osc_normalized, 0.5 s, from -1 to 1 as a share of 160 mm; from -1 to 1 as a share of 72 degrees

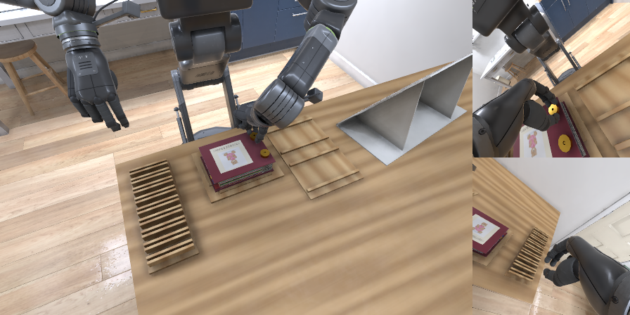R 422 -289 197, 0 0 -100, 100 1 0, 10, tips 15 34 124, 24 59 125, 7 59 125, -10 40 66, -22 39 60. L 432 18 61, -2 0 -100, 100 9 -2, 17, tips 15 -30 125, 24 -60 125, 6 -63 125, -10 -42 58, -21 -41 52. Base. Camera 863 -176 556, -59 19 -79, 31 95 0

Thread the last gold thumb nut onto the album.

[0.000, -0.002, 0.000, 0.000, 0.000, 0.000, 0.80, 0.000, 0.000, 0.000, 0.000, 0.000, 0.000, 0.000, 0.000, 0.000, 0.000, 0.000, 0.000, 0.000, 0.000, 0.000, -0.004, -0.001, 0.001, 0.000, -0.004, 0.362, 0.54, 0.007, 0.069, 0.015, 0.003, -0.041, 0.008, 0.001, -0.038, 0.014, 0.000, 0.000, 0.000, 0.000, 0.000, 0.000, 0.000, 0.000, 0.000]
